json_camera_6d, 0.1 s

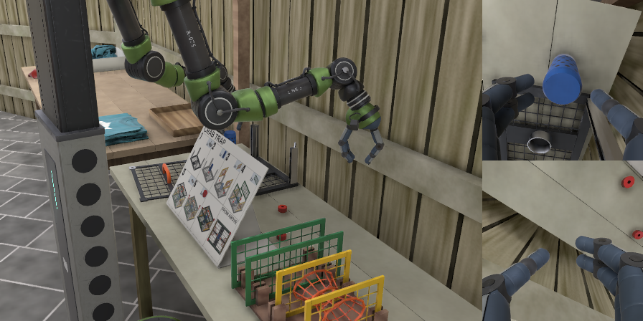R 322 -9 1428, 0 93 38, -91 -15 38, 29, tips 0 -24 145, 12 23 146, -12 23 146. L -44 -130 2095, -2 93 36, 85 -17 49, 63, tips 0 41 146, 12 -39 147, -12 -39 147. Base. Camera 1582, 0 -92 -38
{"right": {"position": [0.322, -0.009, 1.428], "rotation": [-0.408, 0.347, -0.845, -0.913, -0.152, 0.378], "gripper": 0.029, "thumb": [0.000, -0.024, 0.145], "index": [0.012, 0.023, 0.146], "middle": [-0.012, 0.023, 0.146]}, "left": {"position": [-0.044, -0.130, 2.095], "rotation": [-0.519, -0.321, 0.792, 0.854, -0.169, 0.492], "gripper": 0.063, "thumb": [0.000, 0.041, 0.146], "index": [0.012, -0.039, 0.147], "middle": [-0.012, -0.039, 0.147]}, "base": [0.000, 0.000, 0.000]}

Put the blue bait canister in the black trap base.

{"right": {"position": [0.322, -0.009, 1.428], "rotation": [-0.408, 0.347, -0.845, -0.913, -0.152, 0.378], "gripper": 0.029, "thumb": [0.000, -0.024, 0.145], "index": [0.012, 0.023, 0.147], "middle": [-0.012, 0.023, 0.147]}, "left": {"position": [-0.044, -0.105, 2.106], "rotation": [-0.519, -0.321, 0.792, 0.854, -0.169, 0.491], "gripper": 0.054, "thumb": [0.000, 0.036, 0.146], "index": [0.012, -0.034, 0.147], "middle": [-0.012, -0.034, 0.147]}, "base": [0.000, 0.000, 0.000]}
